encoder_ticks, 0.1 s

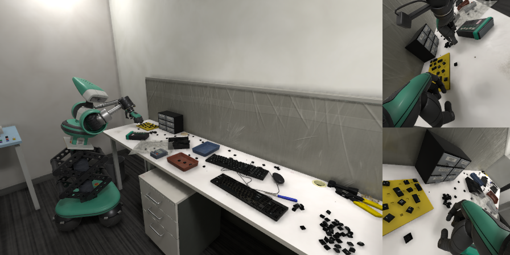R joints 133 -1 -112 83 90 -97 133, 552 39 82, 1 0 -100, 58 -81 0, 10, tips 18 29 107, 18 65 108, 6 43 74, -10 40 66, -21 39 59. L joints 77 72 -50 102 104 -71 -35, 549 278 79, 0 -1 -100, -50 87 -1, 10, tips 18 -29 106, 18 -65 108, 6 -43 74, -10 -40 66, -22 -39 60. Torso joints 107. Base. Camera -184 -1816 702, 57 75 -33, 79 -61 -1
3557,2035,775,2994,3066,943,3556,10,18,29,107,18,65,108,6,43,74,-10,40,66,-21,39,59,2926,2864,1482,3208,3230,1244,1647,10,18,-29,106,18,-65,108,6,-43,74,-10,-40,66,-22,-39,60,107,0,0,2048

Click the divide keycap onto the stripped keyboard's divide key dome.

3558,2038,776,2998,3066,943,3557,10,18,29,107,18,65,108,6,43,73,-10,41,66,-21,39,60,2927,2863,1482,3211,3228,1244,1651,10,18,-29,107,18,-65,108,6,-44,73,-10,-40,65,-21,-39,59,107,7,41,2043
